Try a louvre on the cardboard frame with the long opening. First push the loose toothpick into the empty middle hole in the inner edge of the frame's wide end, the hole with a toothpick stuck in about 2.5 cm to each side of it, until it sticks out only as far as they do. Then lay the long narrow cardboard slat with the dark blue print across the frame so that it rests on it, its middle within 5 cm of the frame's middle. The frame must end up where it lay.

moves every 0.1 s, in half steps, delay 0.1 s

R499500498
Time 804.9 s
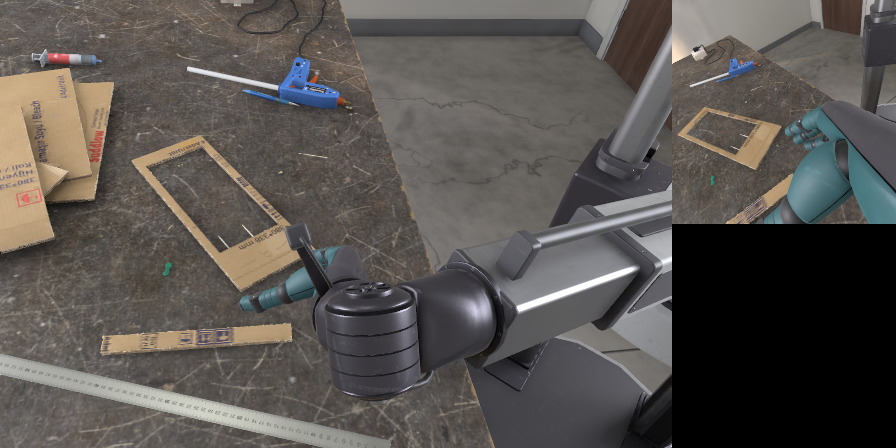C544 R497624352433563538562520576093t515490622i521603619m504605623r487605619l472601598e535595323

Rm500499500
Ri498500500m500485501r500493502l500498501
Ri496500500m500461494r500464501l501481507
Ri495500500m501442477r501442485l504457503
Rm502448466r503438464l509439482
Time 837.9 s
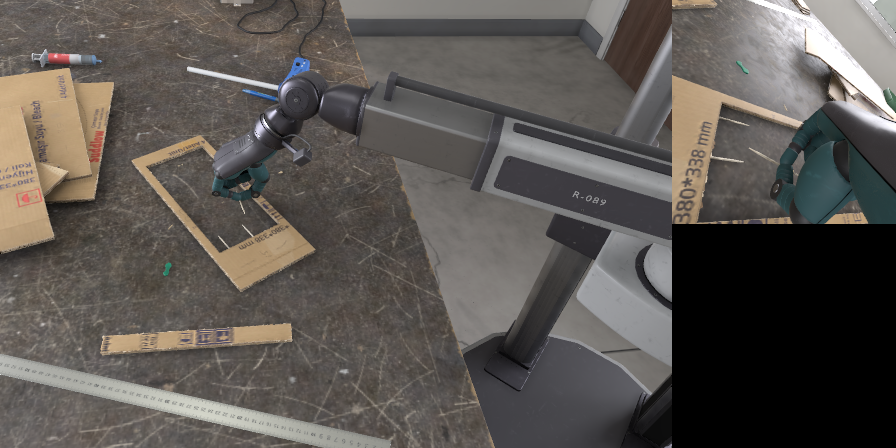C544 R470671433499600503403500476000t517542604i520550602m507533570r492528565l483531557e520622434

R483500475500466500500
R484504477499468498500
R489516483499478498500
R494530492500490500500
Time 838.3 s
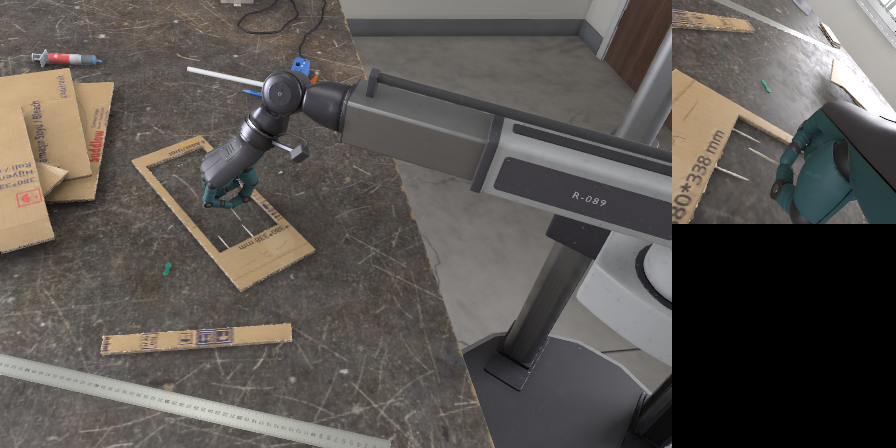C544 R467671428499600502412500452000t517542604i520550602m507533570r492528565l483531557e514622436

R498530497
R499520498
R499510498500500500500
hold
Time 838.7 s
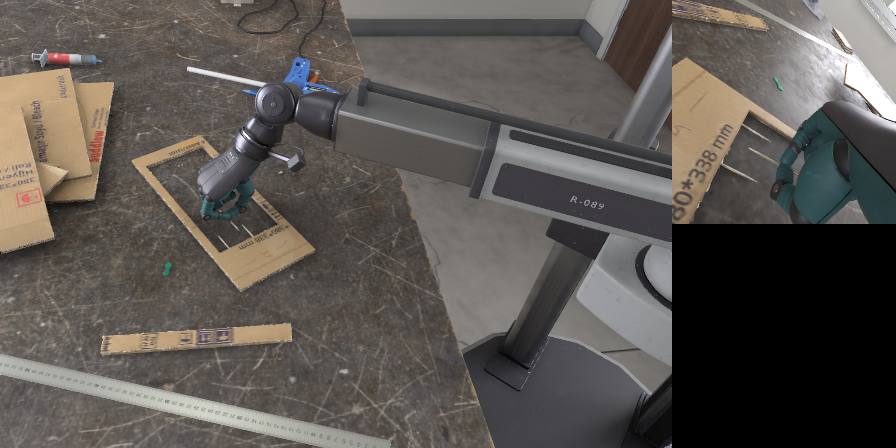C544 R466677427499600502414500448000t517542604i520550602m507533570r492528565l483531557e512626436

R501500497
hold
hold
R503500493
R506502491
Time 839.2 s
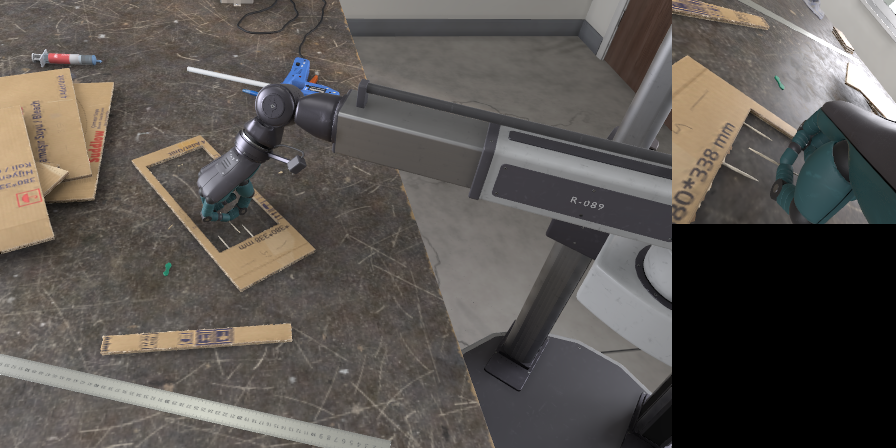C544 R466678427499600502414500448000t517542604i520550602m507533570r492528565l483531557e512627436

R505504489
R505506489500502500500
R505506489
hold
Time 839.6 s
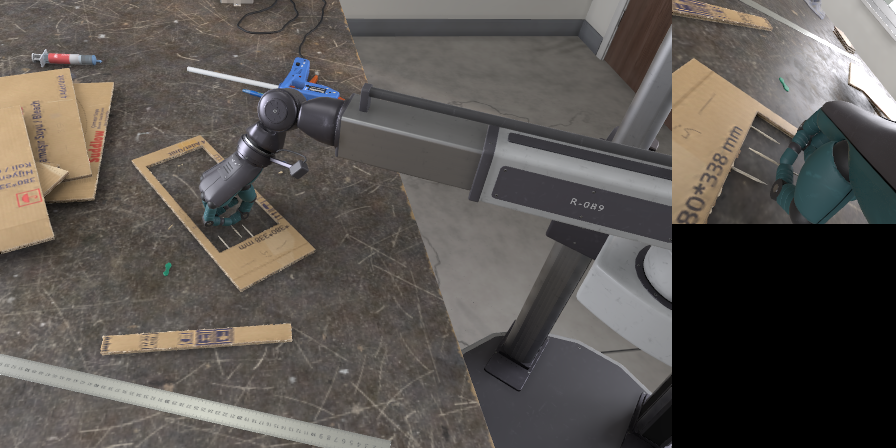C544 R467679425499600502414500449000t517542604i520550602m507533570r492528565l483531557e513628435

R501504497
hold
R499504498
R501504497
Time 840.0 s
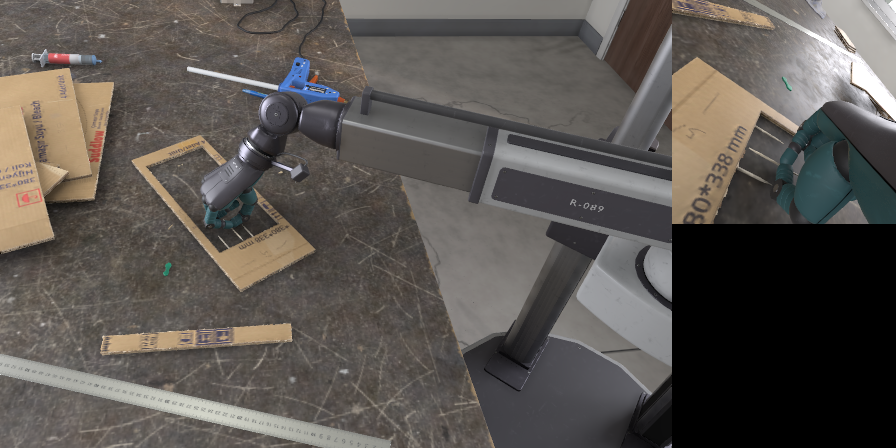C544 R467680425499600502414500449000t517542604i520550602m507533570r492528565l483531557e514629434

R501504497
R501502497
R501500497
hold
R499500498
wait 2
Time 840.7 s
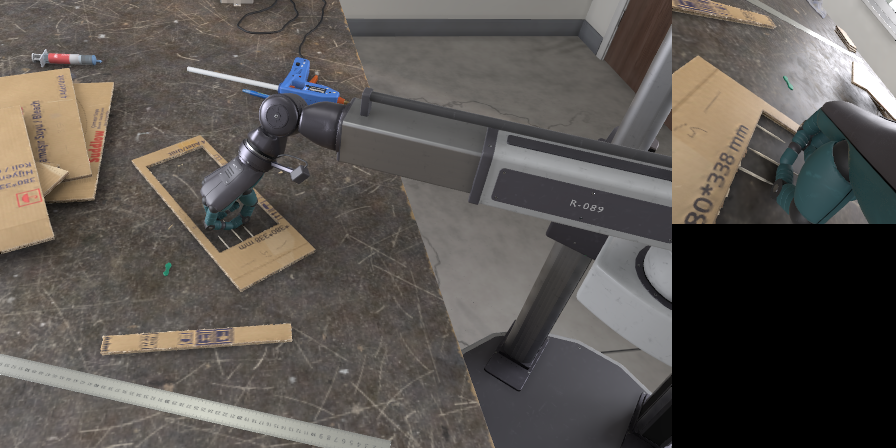C544 R467680425499600502414500449000t517542604i520550602m507533570r492528565l483531557e514629434

hold
R501498497
hold
R502500496
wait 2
R502498496
hold
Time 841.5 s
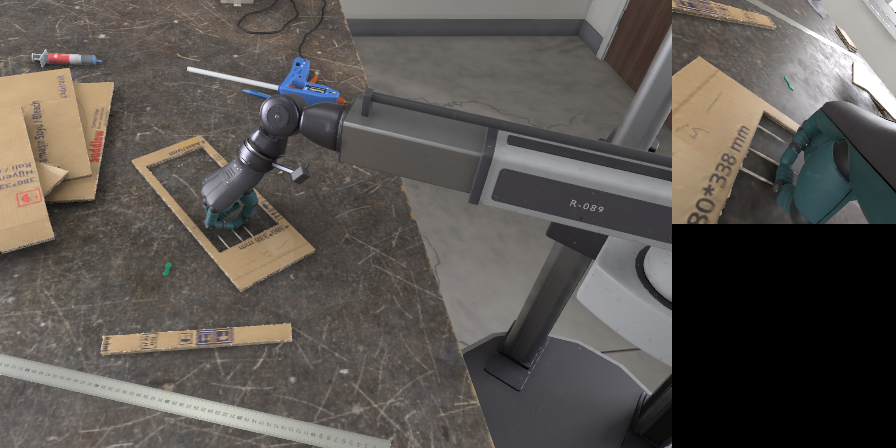C544 R468680425499600502414500449000t517542604i520550602m507533570r492528565l483531557e514629434

hold
R501500497
R501498494
hold
hold
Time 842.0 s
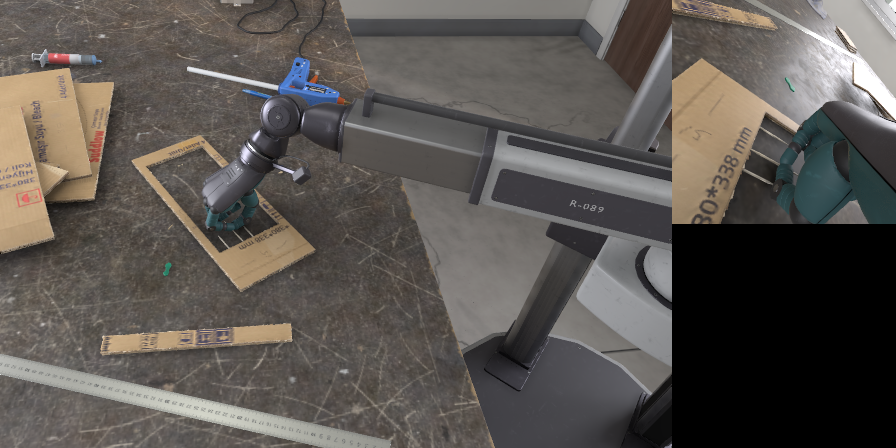C544 R468680424499600502414500449000t517542604i520550602m507533570r492528565l483531557e514629433

R502500496
R504500495
R503500493
R503500493
R503500493
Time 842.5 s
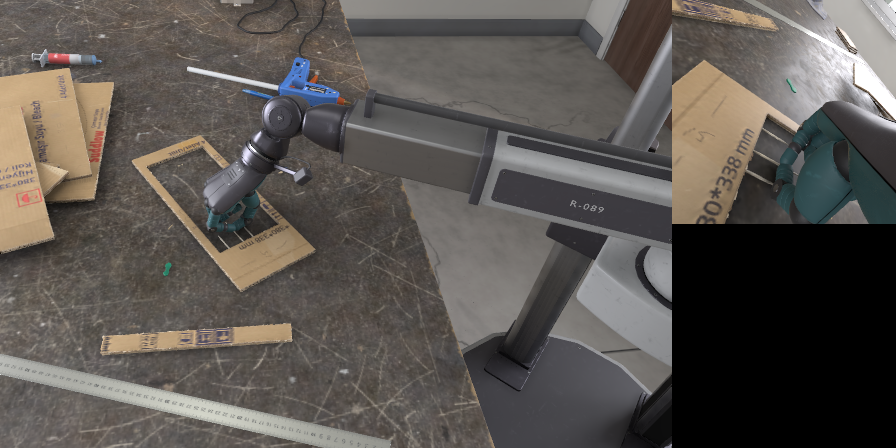C544 R469680424499600502414500449000t517542604i520550602m507533570r492528565l483531557e515629433

R504500495
R504500495
R503500493
hold
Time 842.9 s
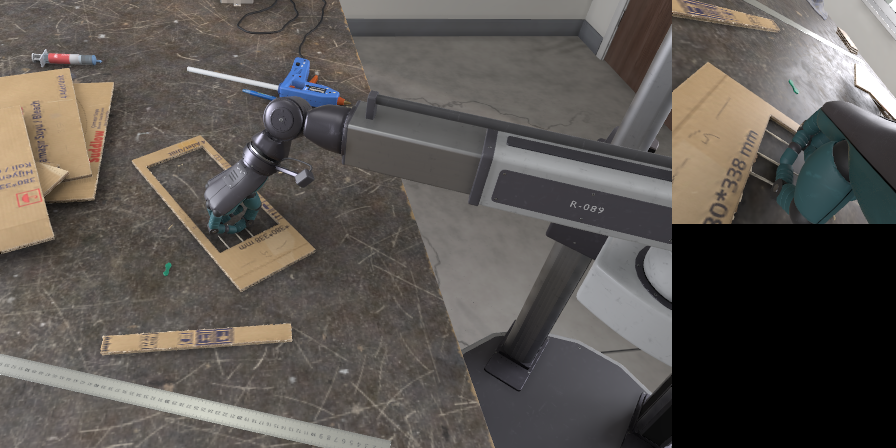C544 R469680423499600502414500449000t517542604i520550602m507533570r492528565l483531557e516629432

hold
hold
Rt502509494i501495495m500500506r500500503l500501504
Rt500498500i499503501m500501506r499502509l500500505
Rt501494502i499506502m500502509l499501510
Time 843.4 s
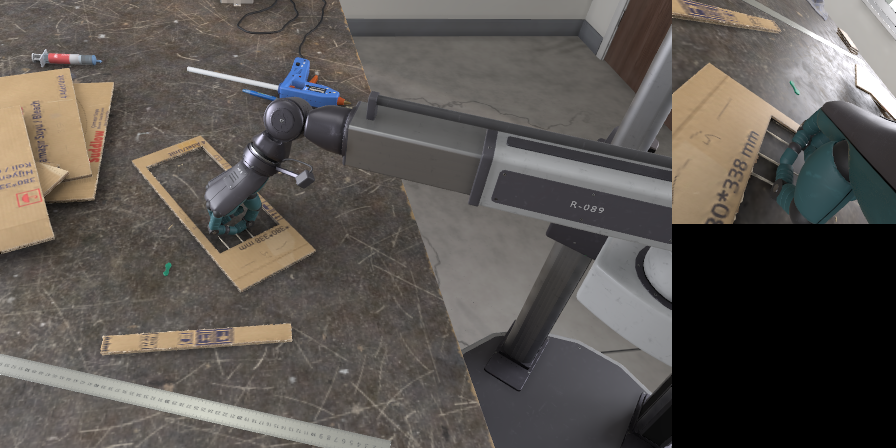C544 R469680422499600502414500449000t517542604i520551601m507533571r492528565l483531557e516629432

Rt501493502i499507503m500503509r500501505l500500505
Ri499505502m500502506r500501503
Rr500501503l500501502
Rt500498500i499502500m499501504
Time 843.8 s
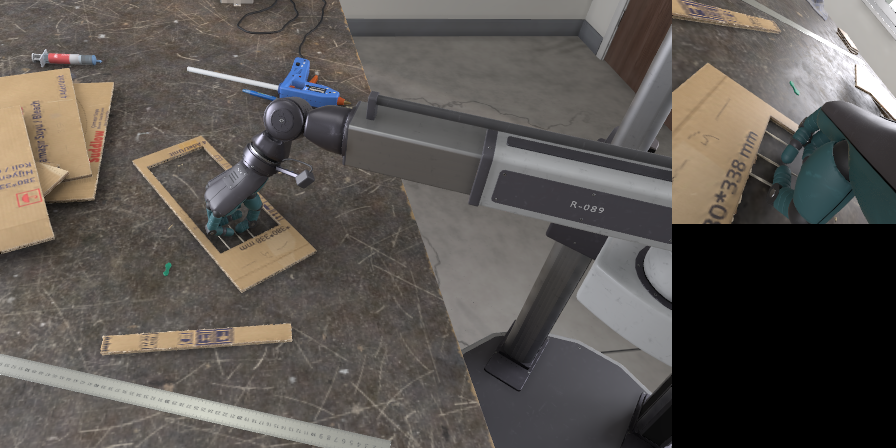C544 R469680422499600502414500449000t518537604i519557604m507535582r492530574l483531565e516629432

Rm499501502r500501502l500501505
Rm500501502r500500501
Rt500498500m500500502
Rt499500500m500500503r500500501l500501502
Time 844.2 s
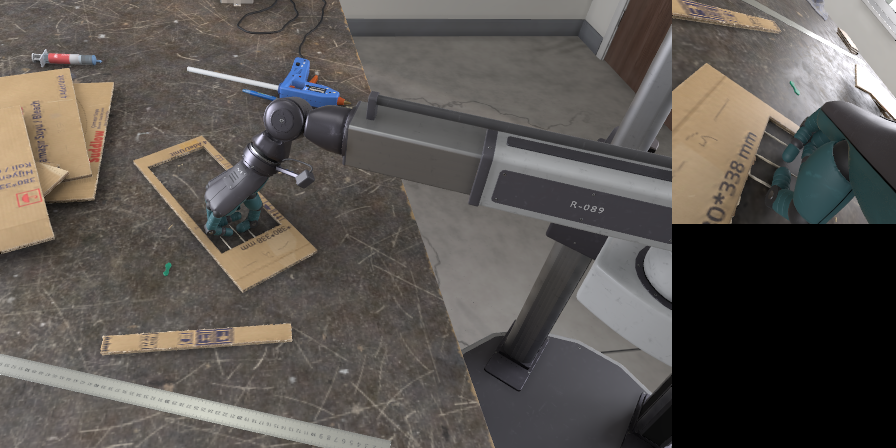C544 R469680422499600502414500449000t518536604i519558603m506536584r492531577l482532569e516629432

R501492497t499498501i499502501m500500502
R501478497t498493503i498511505
R502468499500504500500t498481508i497520507l500500501
R500470500499510498500t498480505i497522506
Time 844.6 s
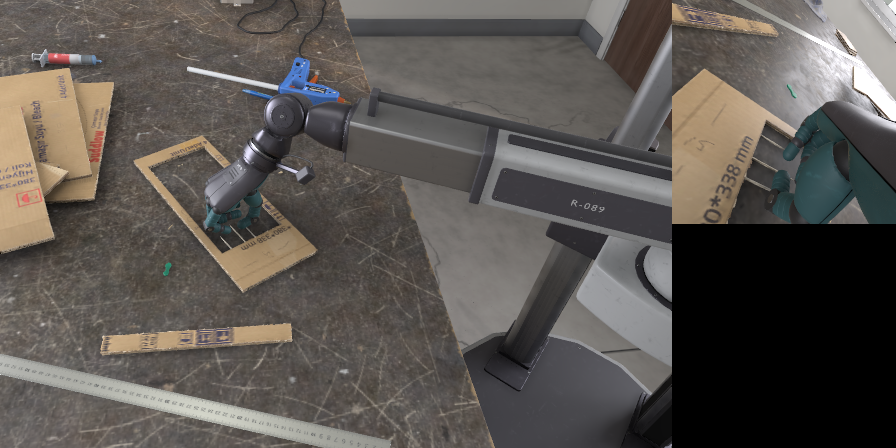C544 R469677422499600502414500449003t516531606i518564606m506536587r492531578l482533570e516627431

R501478497499518498500t499485503i498515503
R499486496499528498500t500492500
R501492497499534498500
R501496497501534497500
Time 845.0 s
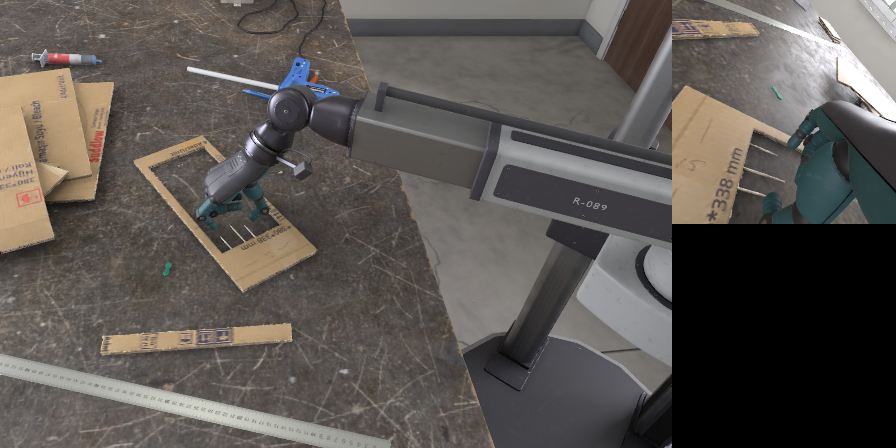C544 R470673422500600501407501464031t515513610i515583611m506536587r492531579l482532570e518623429

R502498496501534497500
R502496496501536497500
R502496496499536496500
R501496497499536496500
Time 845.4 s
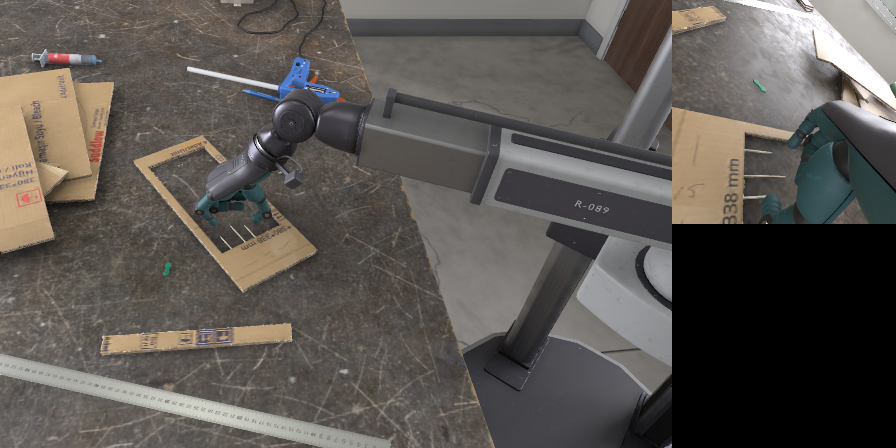C544 R470673422503600500401503488032t516512610i515583611m506536587r492531579l482532570e520622424

R501496497501536497500
R501496497501536497500
R501496497501536497500
R501496497501534497500
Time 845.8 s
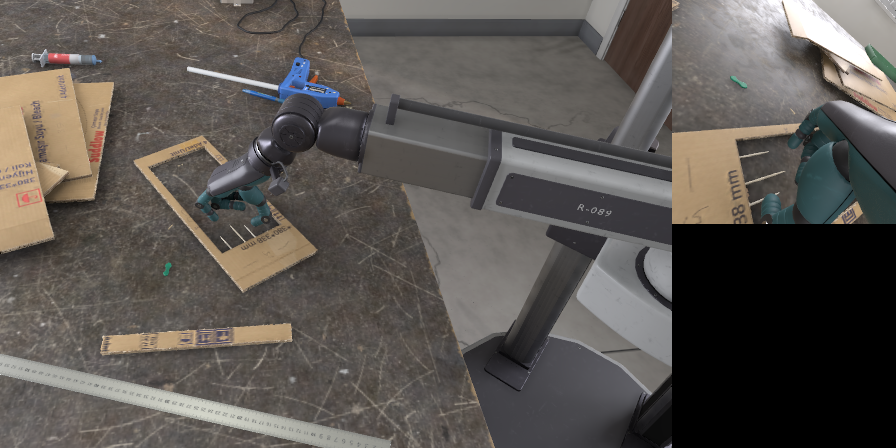C544 R470672422505600498401505515032t516512610i515583611m506536587r492531579l482532570e520621418

R502496496501534497500
R502496496501536497500
R501496497499536498500
R501496497499534496500
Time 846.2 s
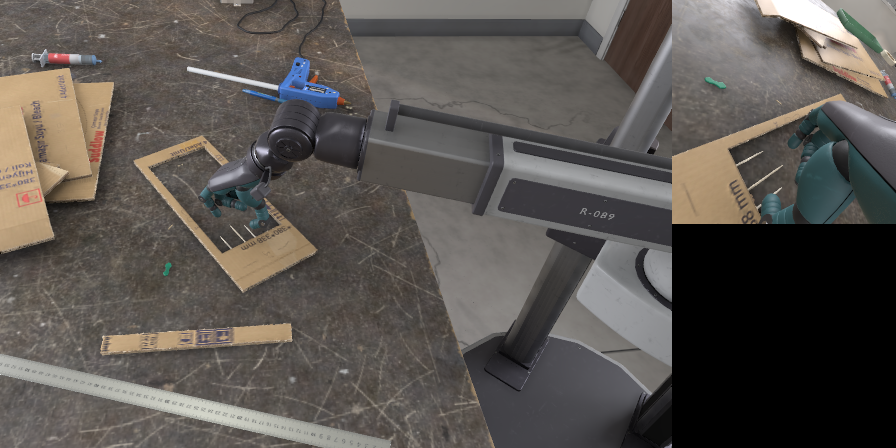C544 R471671422506600496408507539032t516512610i515583611m506536587r492531579l482532570e520620413

R501496497499534496500
R502496496501534497500
R502498496501532497500
R501498497501528497500
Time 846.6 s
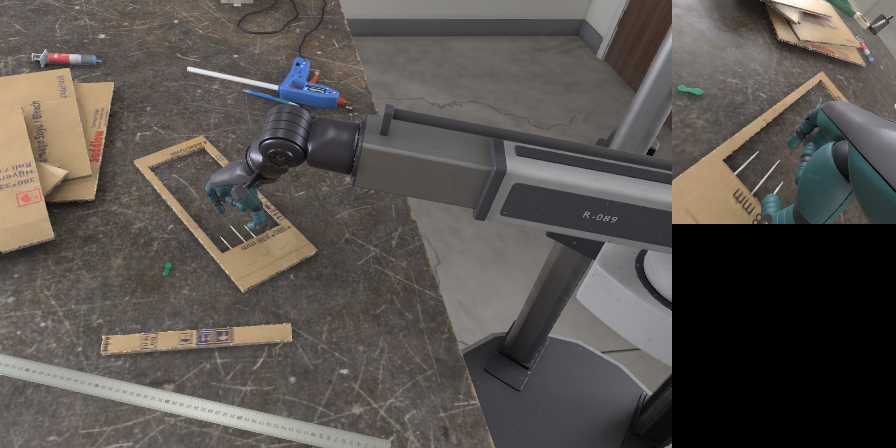C544 R471671421507600493423509563032t516512610i515583611m506536587r492531579l482532570e516619407

R499502498501520497500
R501510497501514497500
R501516497499508498500
R501518497
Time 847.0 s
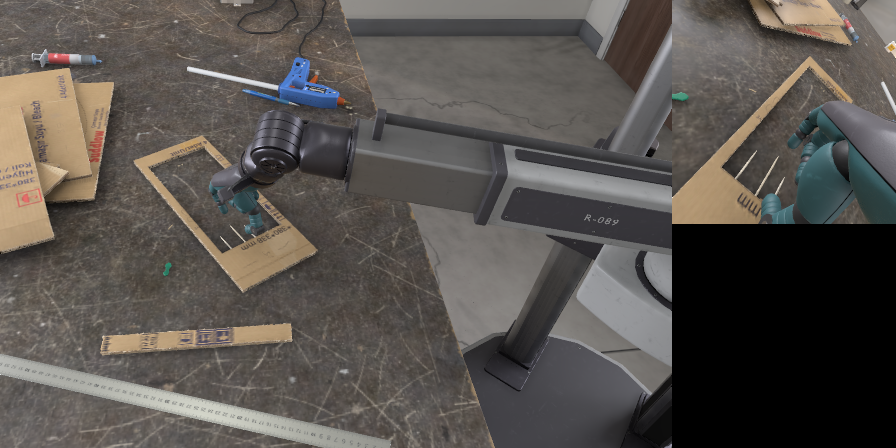C544 R471672421507599492431510571032t516512610i515583611m506536587r492531579l482532570e515620405

R499514498
hold
hold
hold
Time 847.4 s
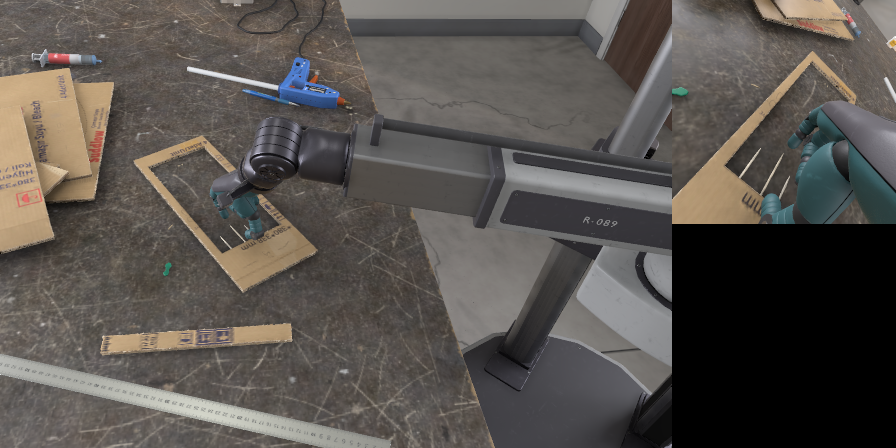C544 R471674421507599492431511572032t516512610i515583611m506536587r492531579l482532570e514622405

R502506496
R508520494503498501500
R510528493503496501500
R506528494
R502524496
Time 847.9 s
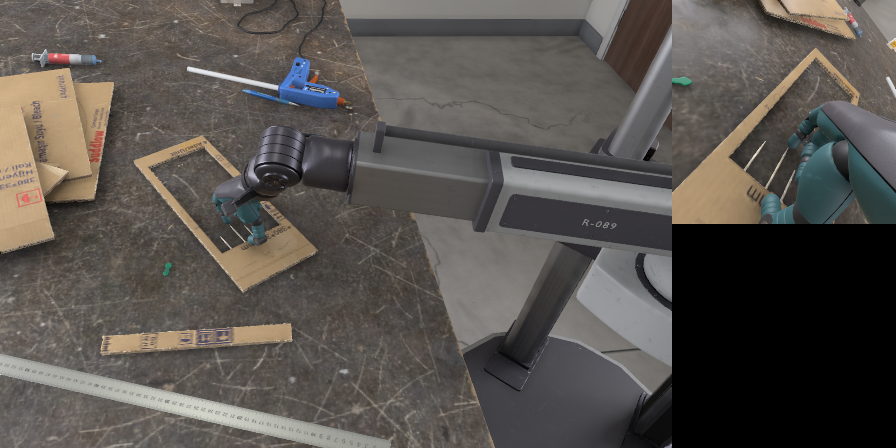C544 R472677421507600493430510571032t516512610i515583610m506536587r492531579l482532570e516625405

R501524497
R501520497t499499501
R499518498i500499502
Rt499499502
Rt499499502i500499503
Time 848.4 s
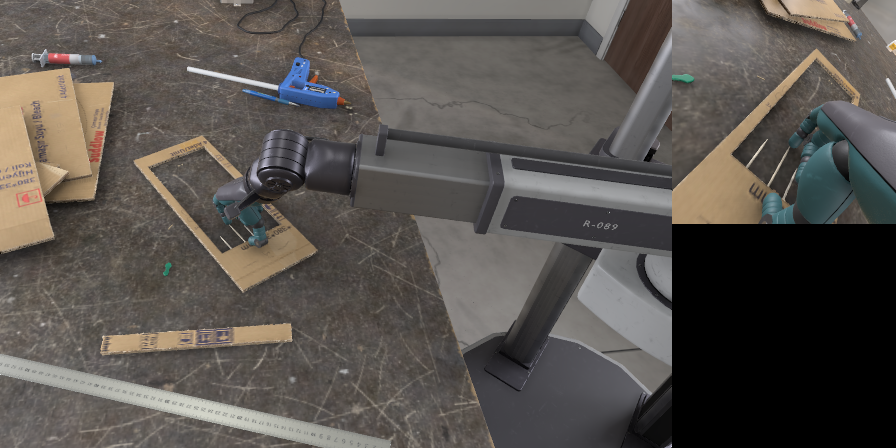C544 R472678421506600494430508570032t515512609i515583610m506536587r492531579l482532570e516626404

hold
R501518497t499499502
hold
R502520496t500505497i501496495
R504520495t501506497
R506520494497500495500t501506497i501494495
R506516494t500501500i500498500
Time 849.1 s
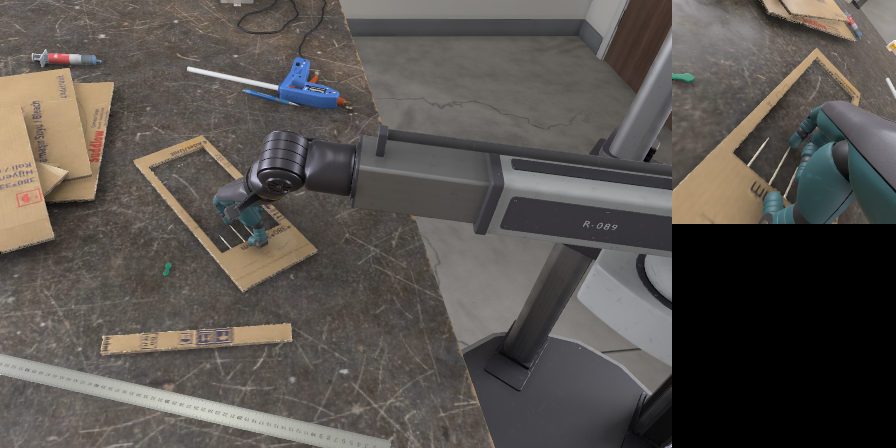C544 R473678420507600494430509570027t515516607i516581607m506536587r492531579l482532570e516626404

R504514495t500501500i500497501m500499498r500499498l500500499
R506514494499500498500t501504500i501494501m500498496r500499496l501499496
Rm500498496
R504516495t501506499i501492497m500498496r500499496l502499496
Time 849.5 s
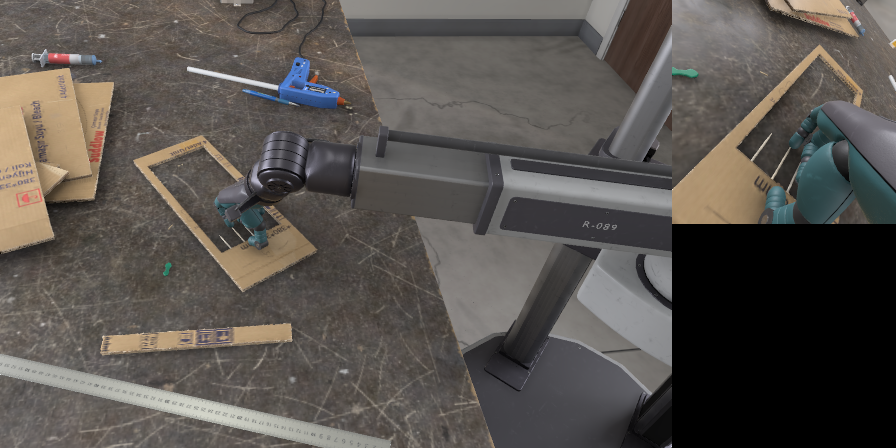C544 R474679420507599493430510570024t515519606i516580606m506535585r492531577l482532569e517626404

Rm500498496r500499496l501500496
Rt501506499i501493498m500499496r500499496l501500496
Rt501498501i500501501m500503506r500501503l499501506
R499512498t502497501i500502501r500501503
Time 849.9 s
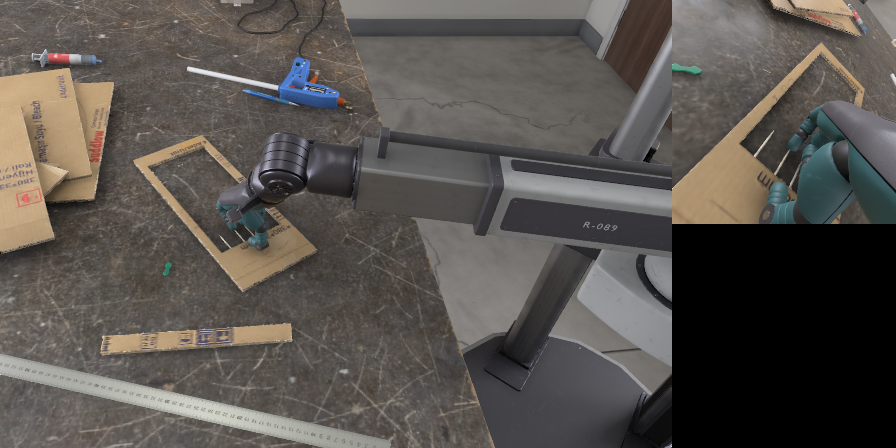C544 R474679419508599492430511570017t515522605i517575604m506533580r492530573l483531563e517626404

Rt502497501r499502504
R499510498t502496501i499503501r499501502
R500504500i499503502
R498496501t502496502
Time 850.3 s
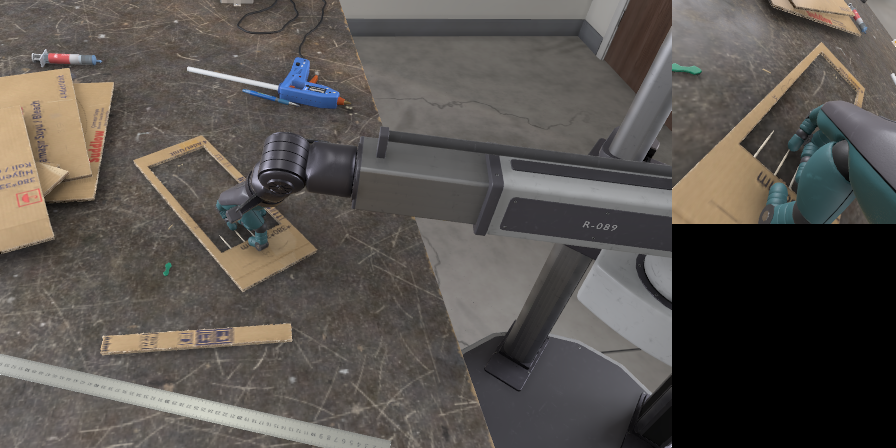C544 R474679419508599492430511570019t515521605i517575604m506536587r491531578l482532570e517626404

R495486503
R496484505i500502501
Rt499501499i500500499
Rt499502499i500499499
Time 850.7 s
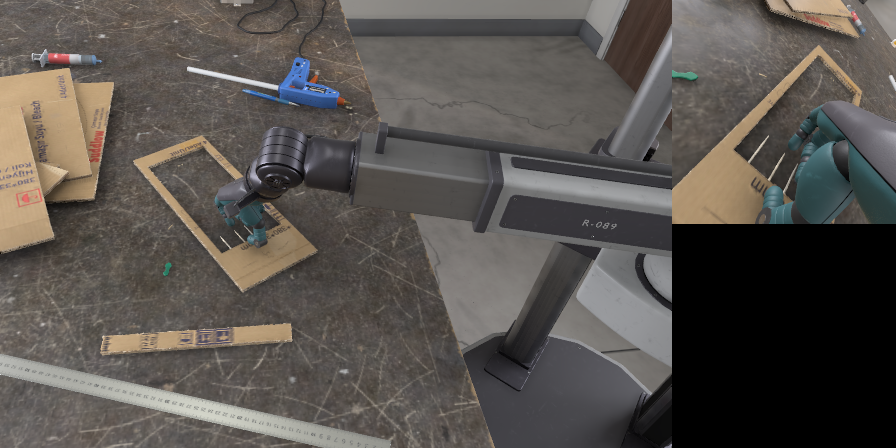C544 R474677420508599492430511570024t517517607i516578606m506536587r491532578l482532570e516624404

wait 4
R499500498
hold
hold
R497484485t500499501i500501500
R494464473
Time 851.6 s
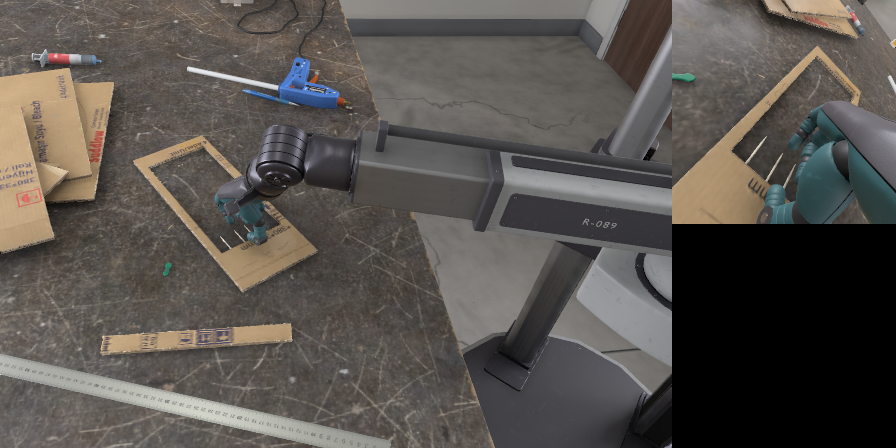C544 R474677420508599492430511570022t516519606i516577605m506536587r491532578l482532570e516624405

R492450460501496502500
R492446455504490502500t500499500
R493462457508480504500
R494480466510472508500
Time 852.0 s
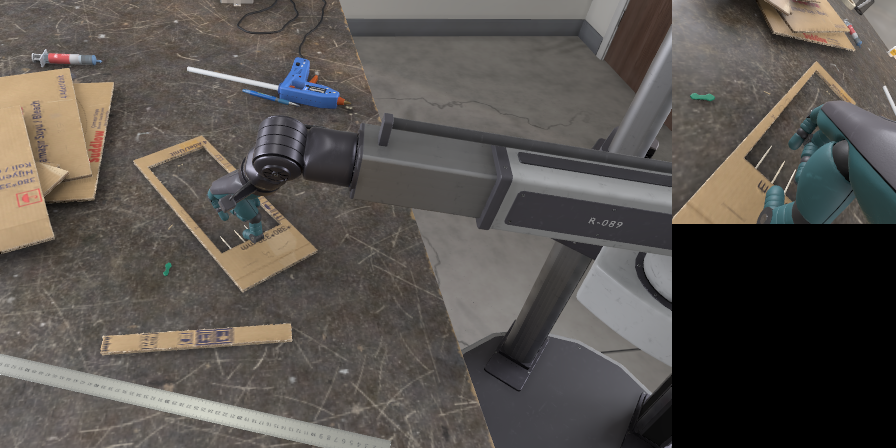C544 R472668413507600494428510568023t516518607i516578605m506536587r491532578l482532570e516617399

R496492472510468508500
R497494473513466508500
R497496473513464508500
R497498473513466508500
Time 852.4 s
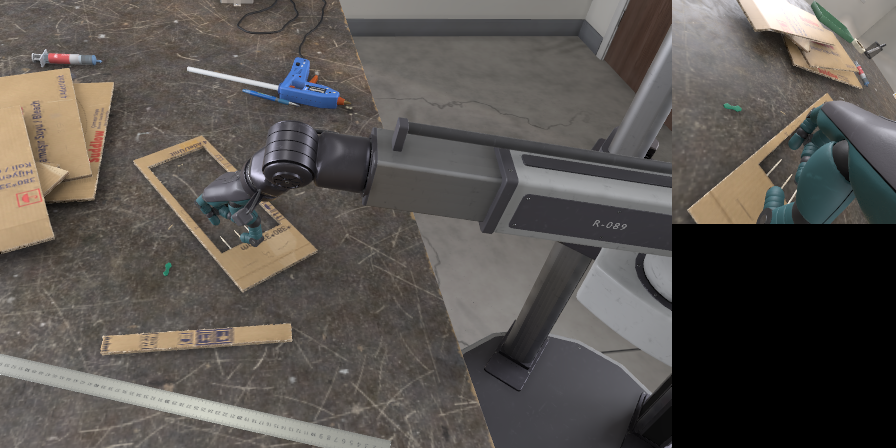C544 R471664407503600503414501551024t516518606i516578605m506536587r491532578l482532570e520616394

R496496472511466509500
R496496472511466509500
R497496473513464508500
R495496474513464508500
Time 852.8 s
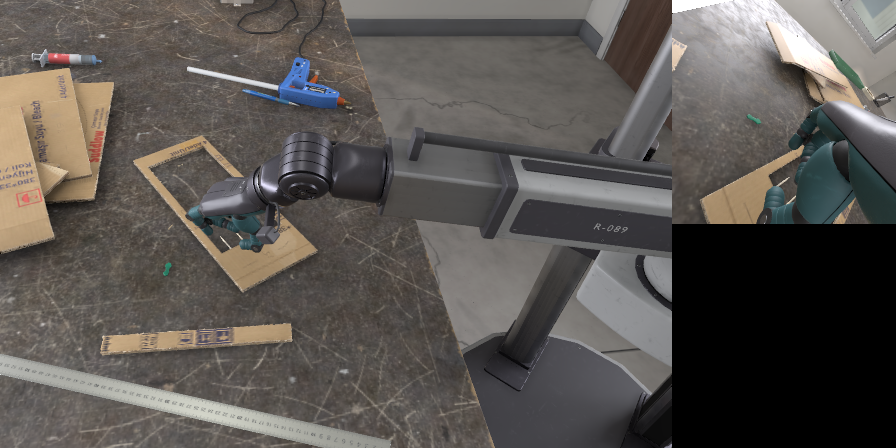C544 R470663401493599513403490524024t516518606i516578605m506536587r491532578l482532570e526618392

R496496476511466509500
R498496475511466509500
R497498473511466509500
R497498473511464509500
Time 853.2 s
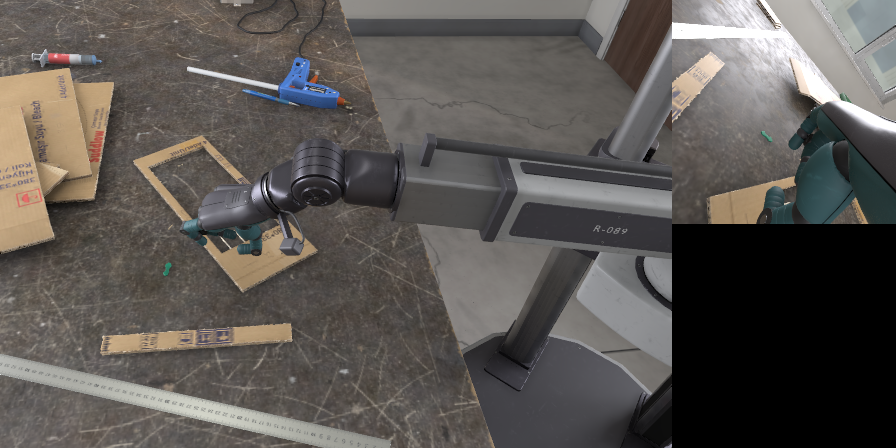C544 R469663397484597518401484501024t516518606i516578605m506536587r491532578l482532570e529619392

R496498476513464508500
R496496476513466508500
R496496476511466509500
R497496473511464509500
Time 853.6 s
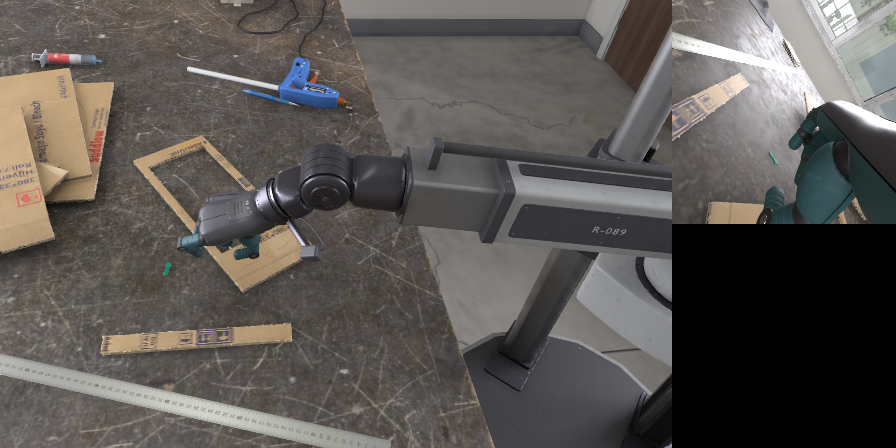C544 R468662392473594522406479474024t516518606i516578605m506536587r491532578l482532570e532621392

R498498475511464509500
R496498476513464508500
R496496476513466508500
R496496476510466508500
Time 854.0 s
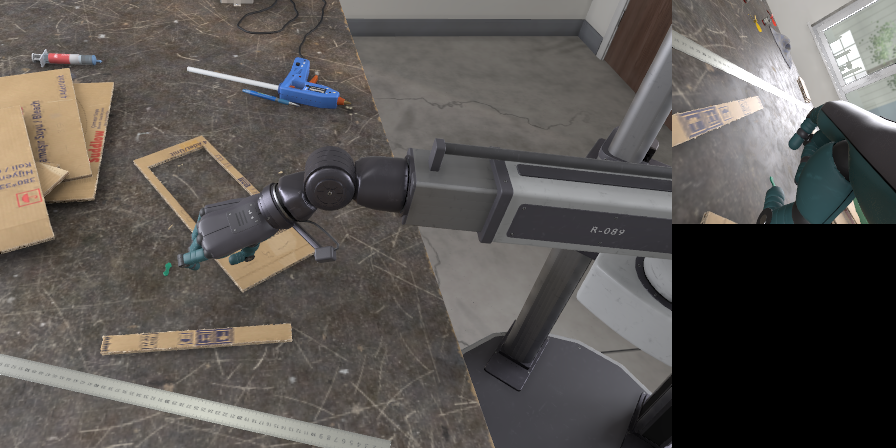C544 R467661388461590522417477449024t516518606i516578605m506536587r491532578l482532570e533622393

R496496476510464508500
R496496476513464508500
R496498476513464508500
R496498476513464508500
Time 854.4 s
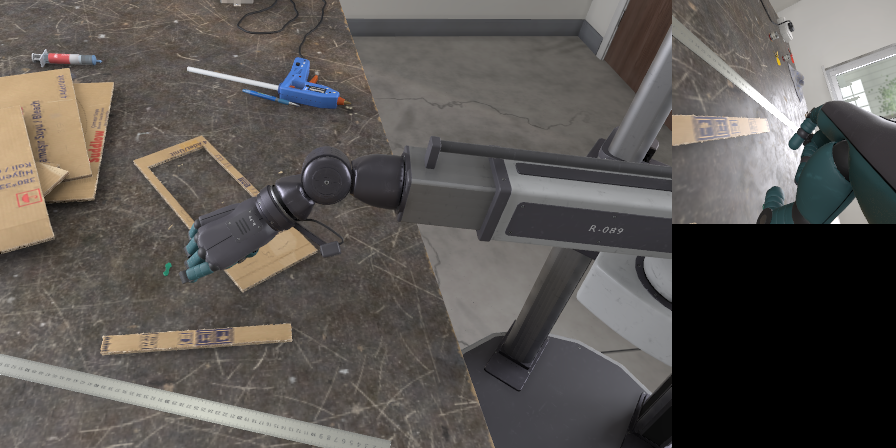C544 R466660383451585519434478428024t516518606i516578605m506536587r491532578l482532570e531622395

R496496476511466509500
R496496476511466509500
R496498476512464507500
R494498477512464507500
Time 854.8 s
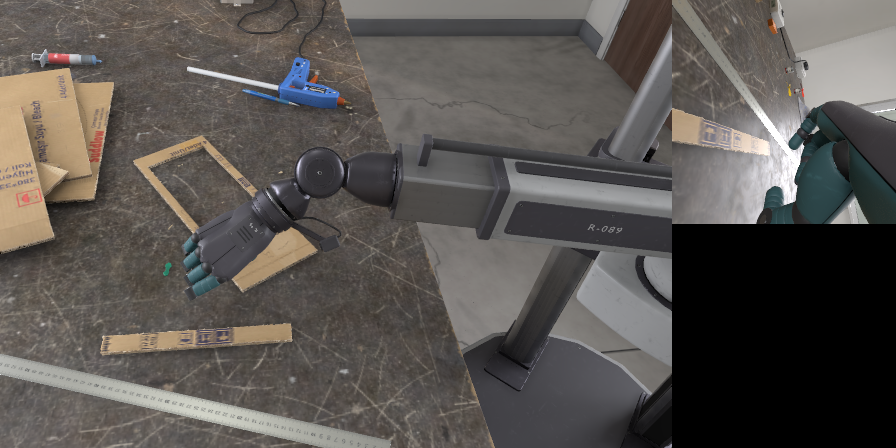C544 R465659378441580513456482412024t516518606i516578605m506536587r491532578l482532570e529622396

R494496477513466508500
R496496479513466508500
R496496479513464508500
R496498479512464507500
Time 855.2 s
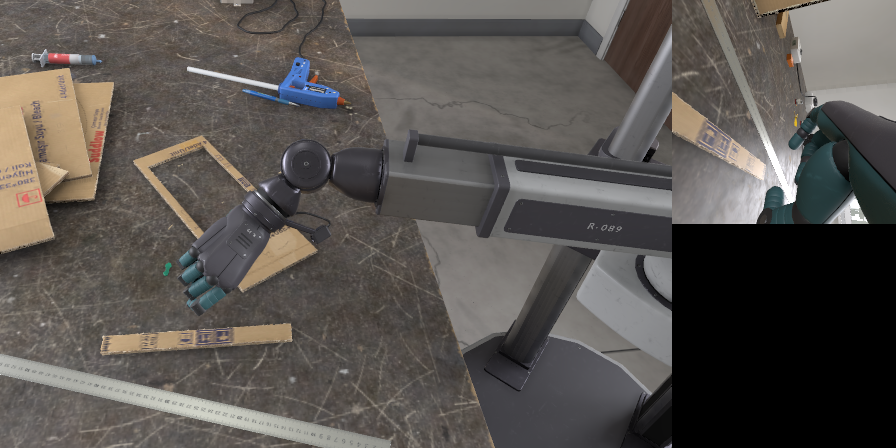C544 R464658373435575504481489403024t516518606i516578605m506536587r491532578l482532570e524622397

R494500477510466508500
R496504479510468508500
R496524483509474506500
R497546488507484503500
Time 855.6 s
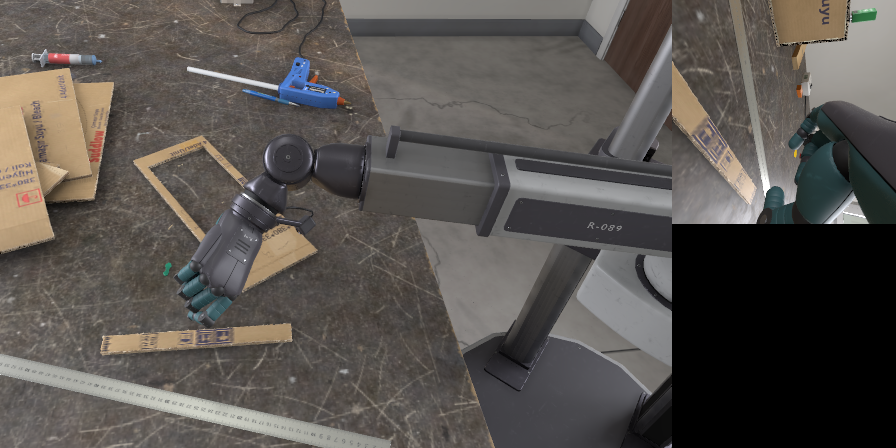C544 R463658368430571494506497400024t516518606i516578605m506536587r491532578l482532570e518621398

R497558492503492501500
R498560497
R499546498
R499530498
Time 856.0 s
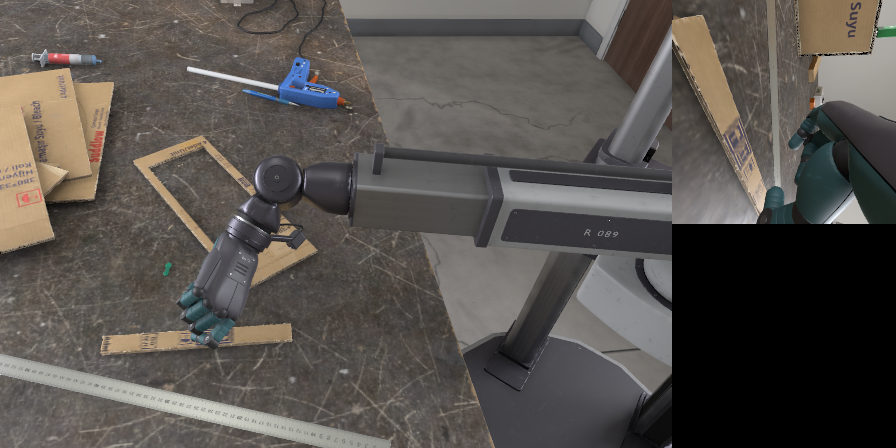C544 R462669367430571490514500401024t516518606i516578605m506536587r491532578l482532570e516630398

R502514499
R502504499
hold
hold
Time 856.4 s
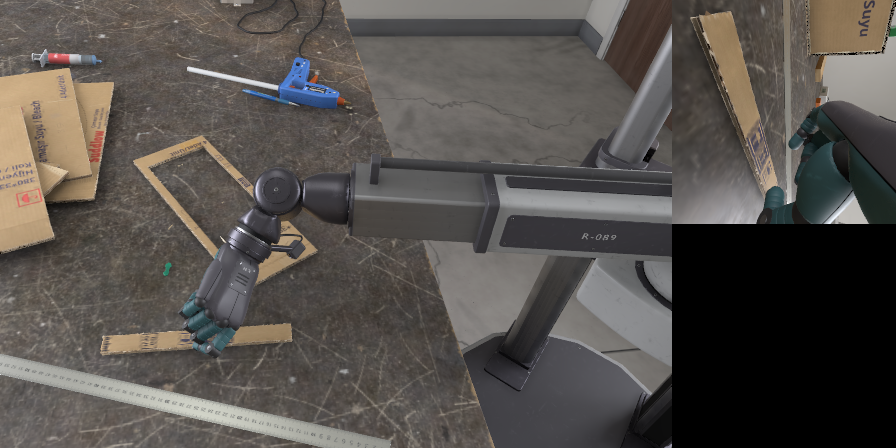C544 R462673367430571490514500401024t516518606i516578605m506536587r491532578l482532570e516633398

R499500498
R499504498
R498508501
R498512501
R498512501
R500512500503502501500
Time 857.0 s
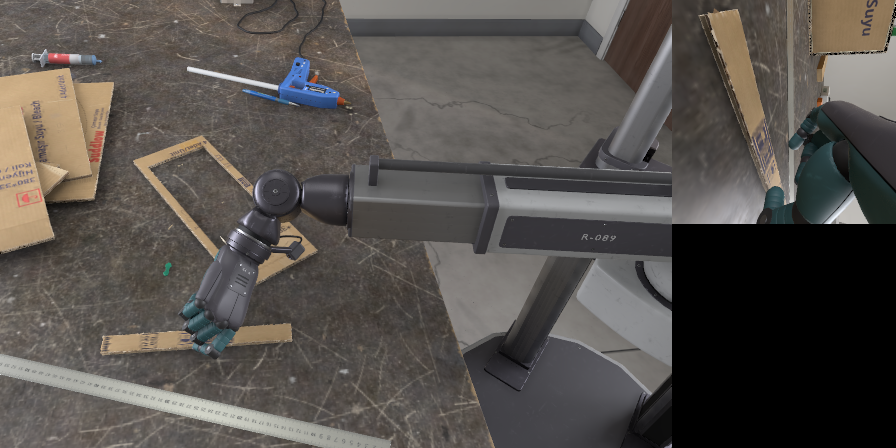C544 R462674367430571490514500401024t516518606i516578605m506536587r491532578l482532570e516635398

R500510500
R499510498500500500500
R499508498
R499508498
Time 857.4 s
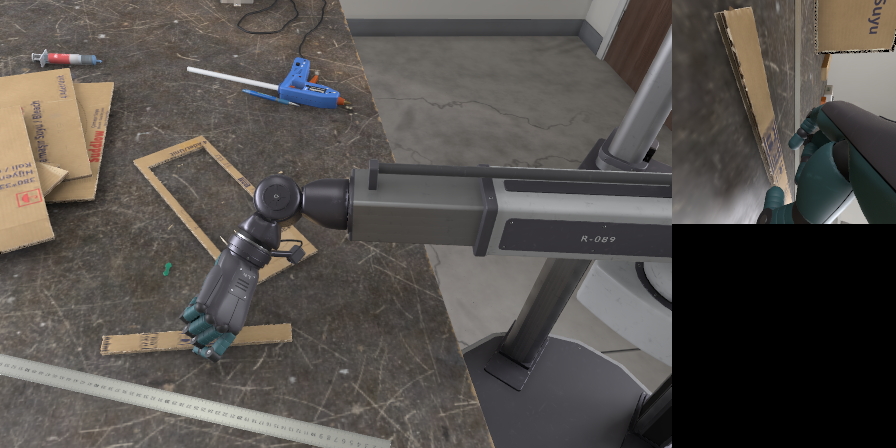C544 R462677368430571491513500401024t516518606i516578605m506536587r491532578l482532570e516636398

R499506498
R499506498
R501506497
R501508497
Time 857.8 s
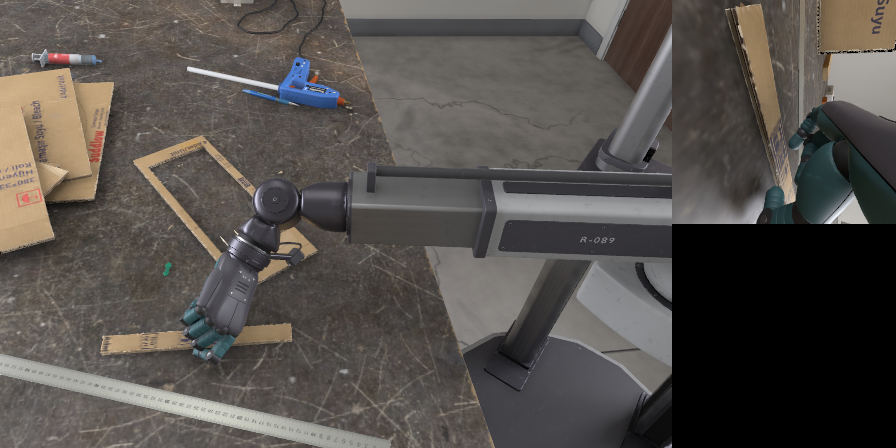C544 R462678368430571491513500401024t516518606i516578605m506536587r491532578l482532570e516638398

R499500498
R499498498
hold
hold
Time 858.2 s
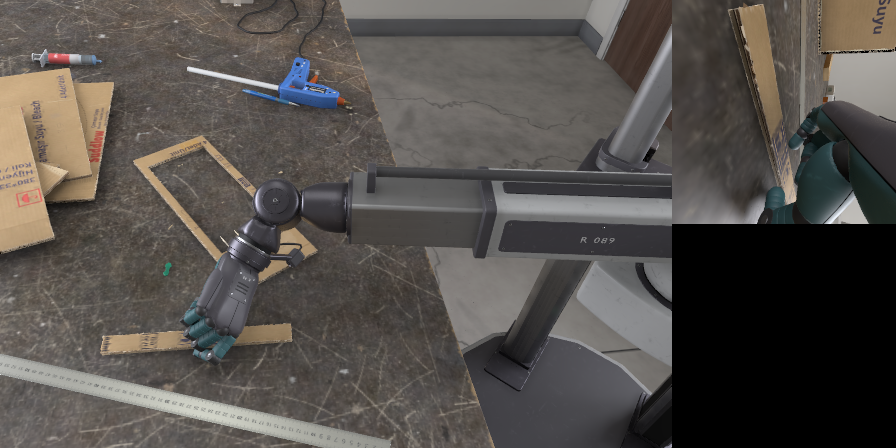C544 R462678368430571491513500401024t516518606i516578605m506536587r491532578l482532570e516638398

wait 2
Rt500502499i500498500
Rt501504498i501495500
Rt501504498
Rt501504499i501495500
Rt500505499i500495500
Ri500495500
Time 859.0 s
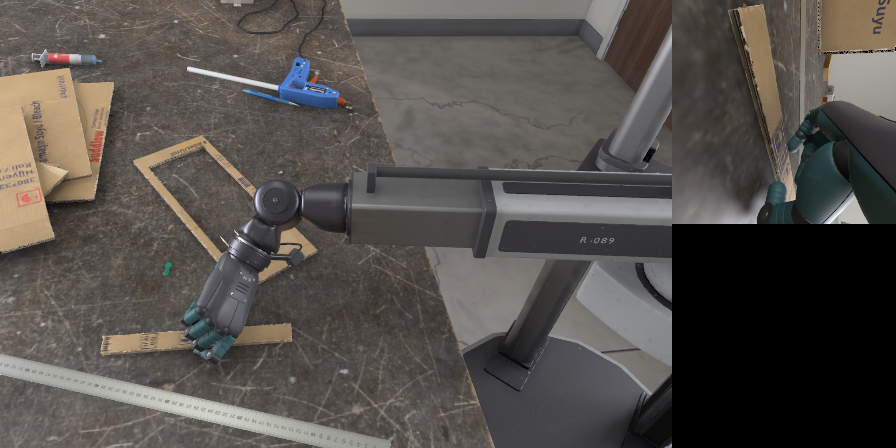C544 R462678368430571491513500401017t517522604i517573605m506536587r491532578l482532570e516638398

Ri500495500
Rt501502500i501495499
Rt501502500i501495499
Rt501503500i501495499
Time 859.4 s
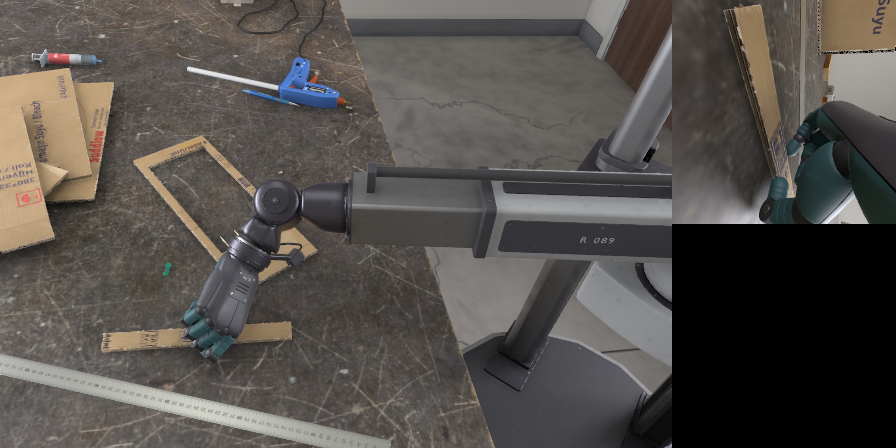C544 R462678368430571491513500401010t517526604i518567605m506536587r491532578l482532570e516638398

Rt500500499i500498499m500500499
Rt500503498i500496498m500499497r500499497l501500498
R499502498t500506498i501494497m500498496r501499496l502499496
Ri501493497m500498496
R501504497t500508497i501492496m500498496r500499496l502499496
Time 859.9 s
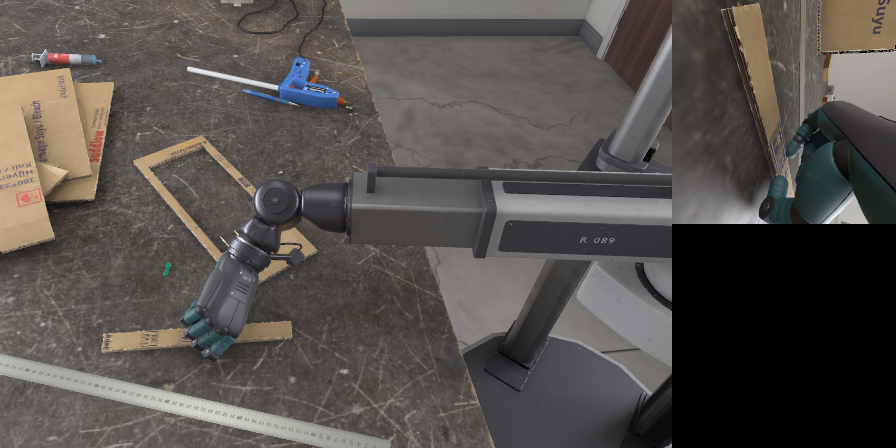C544 R462678368430571491513500401008t518527604i518565605m507536585r491531577l482532568e516638398

Ri501491496m500498496r500499496l501499496
R499502498m500499496r500499496
Rm500499496r500499496l501500496
Rm500499496r500499496l501500497
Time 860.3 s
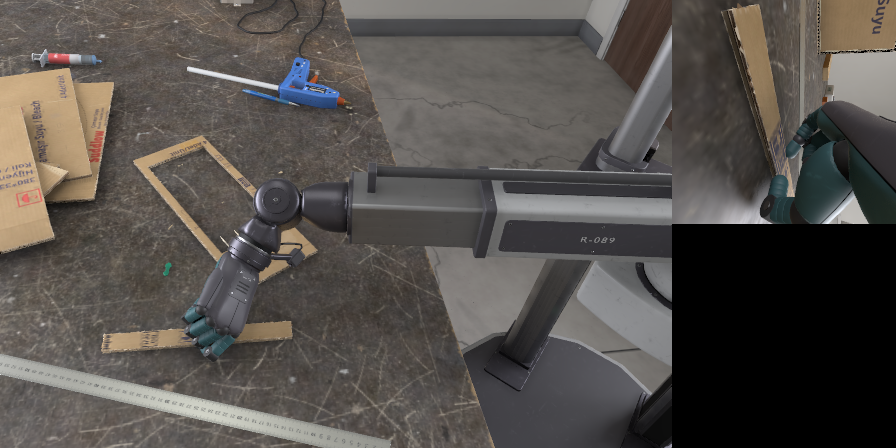C544 R462678368430571491513500401005t518528604i518564604m507533580r492530572l483530563e516638398

Rm500499496r500499496l501500497
Rm500499496r500499496l500500497
R499500498m500499496r500499496
R498488501
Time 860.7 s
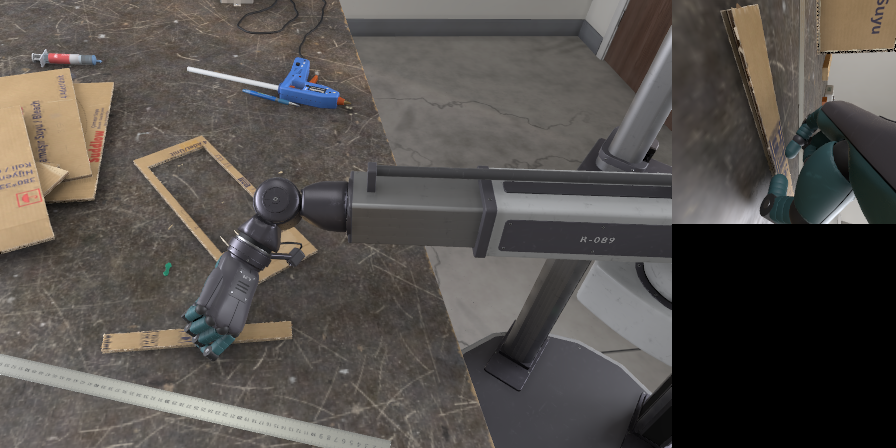C544 R462678368430571491513500401004t518529605i518564604m507532575r492529568l484530559e516638398

R500474507i502492496m500500497r500500497l500501499
R501456516
R499448527500498500500
R497454550500492500500i501491496m500501498r500501498
